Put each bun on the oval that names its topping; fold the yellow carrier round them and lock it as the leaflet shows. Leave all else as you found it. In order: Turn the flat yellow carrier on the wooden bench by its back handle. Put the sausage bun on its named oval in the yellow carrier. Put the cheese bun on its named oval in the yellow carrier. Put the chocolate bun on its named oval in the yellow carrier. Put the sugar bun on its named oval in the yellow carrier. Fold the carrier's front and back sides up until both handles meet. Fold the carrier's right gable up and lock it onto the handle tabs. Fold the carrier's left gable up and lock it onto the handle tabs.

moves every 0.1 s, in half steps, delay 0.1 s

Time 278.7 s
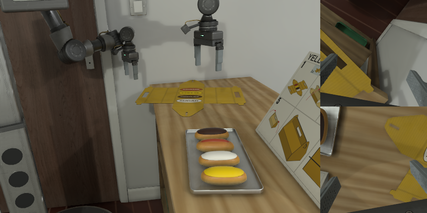C520 R540554493500600500453500589110e524458441 L459583592500600500454500589110e400540550

hold
B500500498
B500500491
B500500481
B500500472
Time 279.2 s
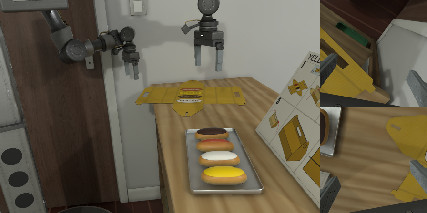C520 R540553489500600500456500590110e523458437 L461583590500600500456500590110e402540549

R500500496 B500500463
L503498496 B500500455
R500500496 B500500446
B500500441
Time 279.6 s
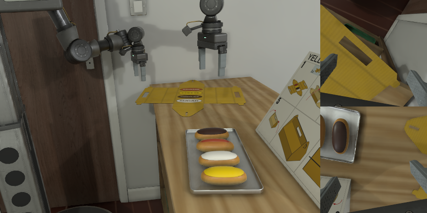C520 R540554468500600500468500595110e515458420 L474583579500600500468500595110e410540546

L499500498 B500500434
B500500429
L499500498 B500500424
R499500498 B500500421
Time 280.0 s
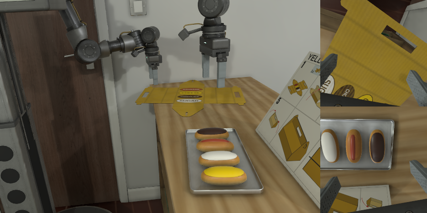C520 R533554437500600500488500599110e500458394 L492583558500600500488500599110e422540540

B500500418
B500500416
R497498499 B500500416
B500500417
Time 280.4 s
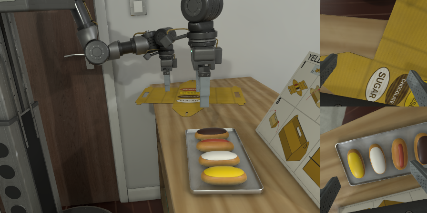C520 R517554401500600500512500599110e474458368 L507583530500600500512500599110e435540528

B500500418
B500500420
B500500424
R501500502 B500500430
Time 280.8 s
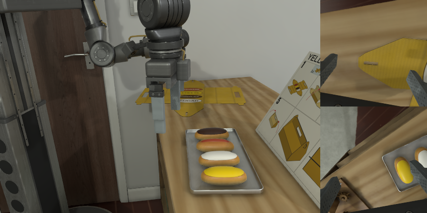C520 R494554372500600500535500594110e444458350 L514583499500600500535500594110e444540515

B500500436
B500500441
B500500448
R501500502 B500500456
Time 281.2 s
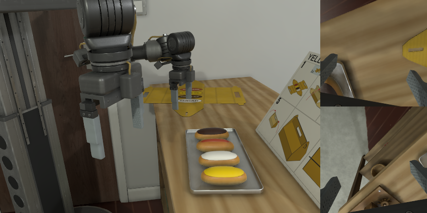C520 R473554355500600500551500586110e420458341 L515583476500600500551500586110e449540504

L501500502 B500500465
B500500474
R504498503 L502500504 B500500483
R504498505 L500500504 B500500492
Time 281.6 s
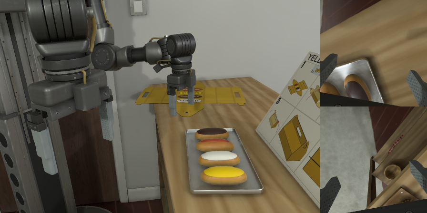C520 R462554348500600500558500582110e408458339 L514583465500600500558500582110e450540499

B506500498
B518500500
L504502498 B533500501
B546500501
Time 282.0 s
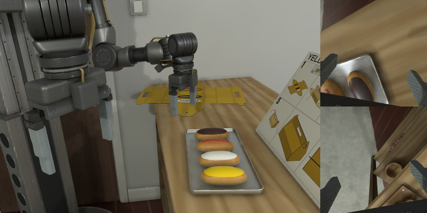C520 R466552345501600500558500581110e414458335 L519582462501600499558500581110e455540494

B555500501
B560500500
B559500500
B553500500
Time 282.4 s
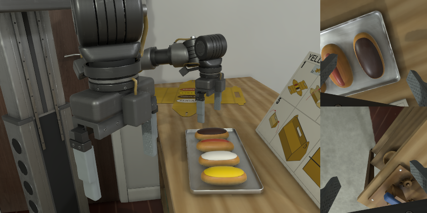C520 R488554329500600500558500581110e434458321 L540583447500600500558500581110e475540480

B545500500
B533500500
B517500500
B505500502
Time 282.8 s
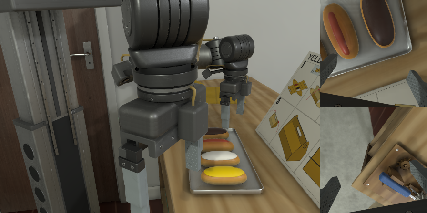C520 R500554321499600501558500581110e445458313 L552584438499600500558500581110e487540472

B500500507
B499500515
B499500523
B500500530
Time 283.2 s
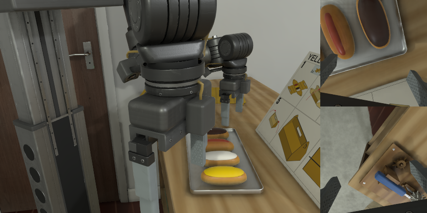C520 R503553325500600500555500584110e451458314 L551583444500600500555500584110e486540475

R506504499 B501500536
R503500501 L501500502 B500500543
B500500550
B500500555
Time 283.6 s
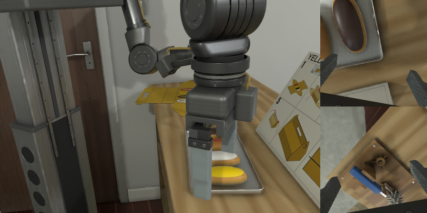C520 R520554336500600500544500590110e468458319 L552583460500600500544500590110e484540483

R502498504 L499500503 B500500560
B500500566
B500500571
L501500502 B500500575
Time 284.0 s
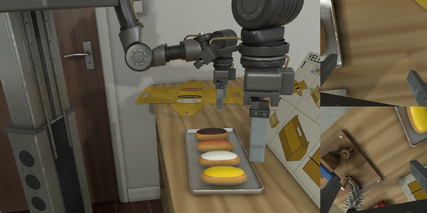C520 R542554357500600500527500596110e494458330 L549583485500600500527500596110e478540494

B500500578
B500500582
B500500583
L498500501 B500500586
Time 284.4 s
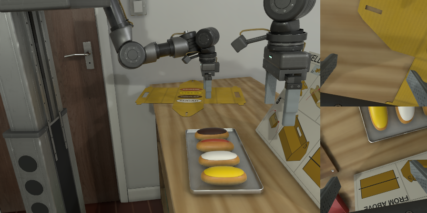C520 R562553388500600500503500600110e522458351 L539583515500600500503500600110e467540506

B500500586
B500500586
B500500586
B500500586
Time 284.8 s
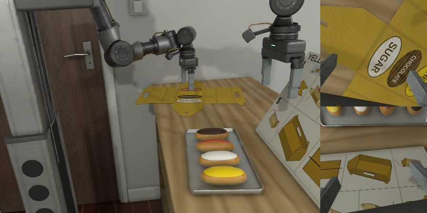C520 R575554426500600500478500597110e545458380 L520583543500600500478500597110e453540517

B500500584
B500500582
B500500580
B500500576
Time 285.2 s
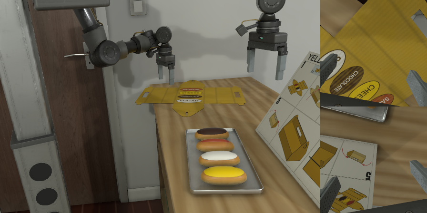C520 R577554464500600500455500589110e560458413 L497583565500600500455500589110e438540523

B500500572
B500500568
B500500563
L502498499 B500500557
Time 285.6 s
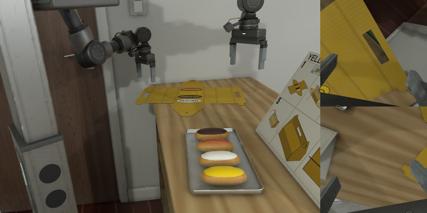C520 R573553496500600500438500578110e566458442 L473583578500600500438500578110e424540525

B500500551
B500500545
R501500497 B500500538
B500500532
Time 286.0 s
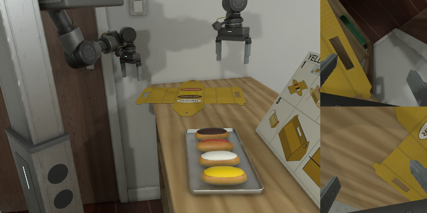C520 R566553516500600500428500569110e567458462 L457583584500600500428500569110e415540525

R501500497 L502500499 B500500525
B500500518
R500500496 L502500499 B500500509
hold
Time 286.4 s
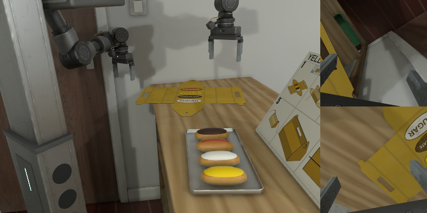C520 R562553524500600500424500565110e567458469 L450583586500600500424500565110e411540524

R501500497
hold
hold
hold
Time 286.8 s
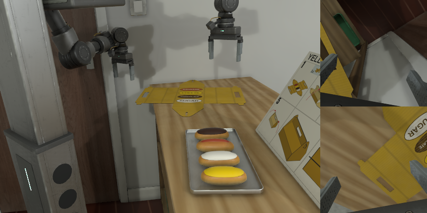C520 R563554524500600500424500565110e567458469 L450583586500600500424500565110e411540524

hold
L503496501
L511490504504502498500
L520482508508502498500
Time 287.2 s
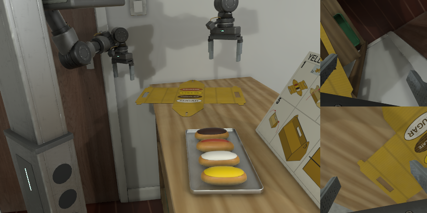C520 R562554524500600500424500565110e567458469 L451582586500600501424500565110e412540525

L527474514511504499500
L535464516513504498500
L544456517516506497500e501496520
L554448514519506493500e497498521
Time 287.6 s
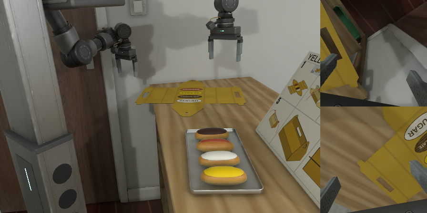C520 R563554524500600500424500565110e567458469 L457576589502600509426495567110e412539528

L559442511522508494500e497496526
L565436506523510493500e502494528
L571430499524512490500e502492532
L575428490523512489500e502492532
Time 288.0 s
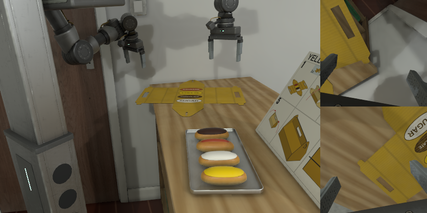C520 R563554524500600500424500565110e567458469 L469564590507597524430488570110e412538533

L577428480525514488500e501490535
L579428466525516488500e502490537
L575432453525518488500e500488538
L571438441524520486500e499488538
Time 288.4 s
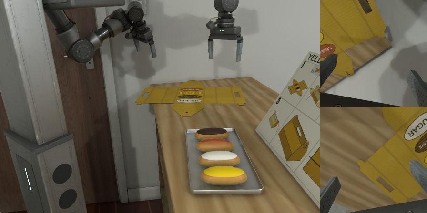C520 R563554524500600500424500565110e567458469 L484550584518590539436480574110e412536540

L565446428524522486500e496488538
L555456416520524486500e496488538
L543466406518526487500e494486538
L538474395515530486500e495484540
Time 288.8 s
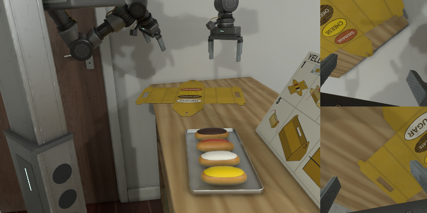C520 R563554524500600500424500565110e567458469 L496541569532582548446474580110e412534548

L537474389517534485500e503478543
L536476382516540483500e511474546
L535476376515546481500e518468547
L533478371515554480500e526460549
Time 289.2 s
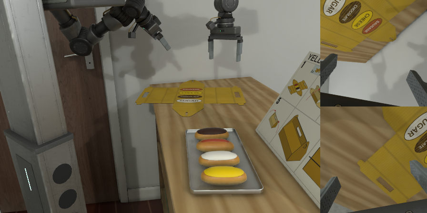C520 R563554524500600500424500565110e567458469 L502536546552571546464469588110e414528557

L526480365513560480500e535452550
L515486366514564484500e541444551
L502494368514568489500e547436551
L489506376514570493500
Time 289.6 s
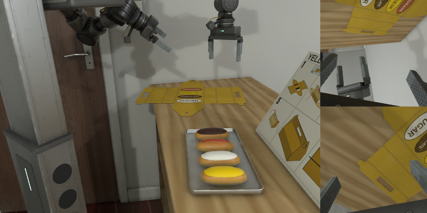C520 R562554524500600500424500565110e567458469 L506533521575560527498462592110e422517568

L470522392516570501500
L449540414517566507500e544422541
L432554438516560514500e541420538
L423562466517552521500e537422535
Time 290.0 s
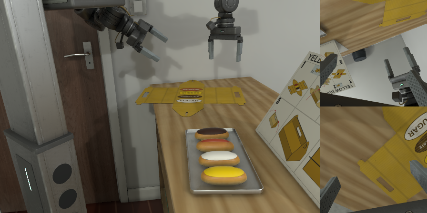C520 R563554524500600500424500565110e567458469 L497540503579562500537453580110e432501576

L417566489517546525500e524430531
L416566510518538527500e524432526
L419560526518532527500e520432523
L425552534517526525500e520436519
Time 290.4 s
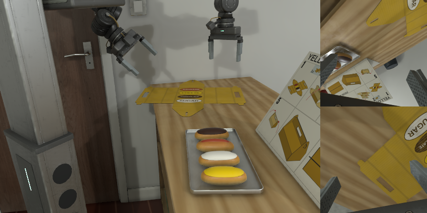C520 R563554524500600500424500565110e567458469 L481552504566574488564453561110e436489581

L434542539516520523500e521442516
L443534539514514520500e518452509
L453524536511510517500e512458507
L465518528509506514500e512472503
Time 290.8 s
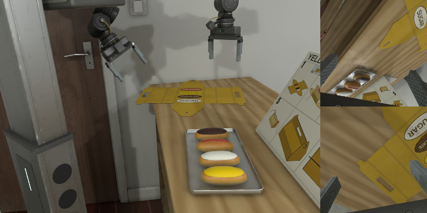C520 R563553524500600500424500565110e567458469 L469558511554584489576458549110e438480584

L478512519506504508500e509482500
L491506509e506490499
Le503494501
hold
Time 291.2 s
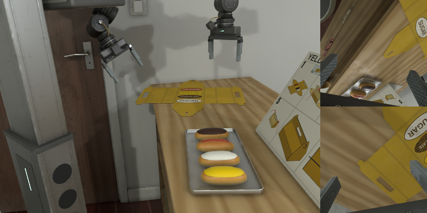C520 R563554524500600500424500565110e567458469 L466560513551586490579459546110e439477584

hold
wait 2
R500500500500498500500
R503502501499490498500
R508504503498482496500
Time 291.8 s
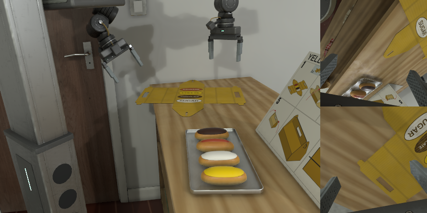C520 R563554524500600500423500563110e567458469 L467560513551586490578459547110e439477584

R512506505500472496500
R514508506499464494500e495504509
R517508507498456492500e495508512
R519510506496448491500e493512512
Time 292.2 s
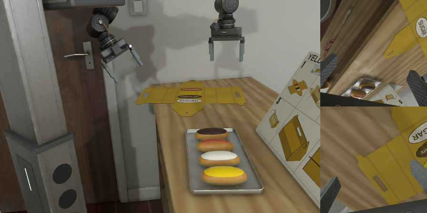C520 R565555525504600499410504544110e566459471 L467560513551586490578459547110e439477584

R522512509493442490500e489510514
R523512511493436490500e489510519
R526512512490430489500e487508520
R528512511489426487500e488510521
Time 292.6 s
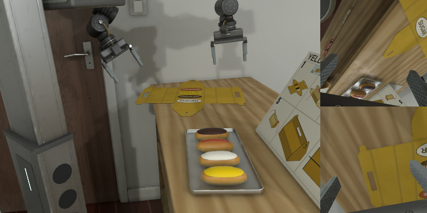C520 R570557527511599498401511503110e564461475 L467560513551586490578459547110e439477584

R529512510487424486500e487510520
R529510510485424487500e486510522
R529510508481424489500e485510523
R527508509481424489500e486510522
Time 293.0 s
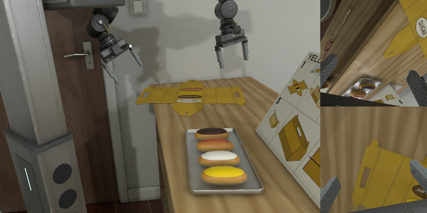C520 R576560529521598496413516453110e561462479 L467560513551586490578459547110e439477584

R527506509480426490500e486510518
R524506508480432490500e486510518
R524504508480436490500e486506518
R521504507480442492500e488510517
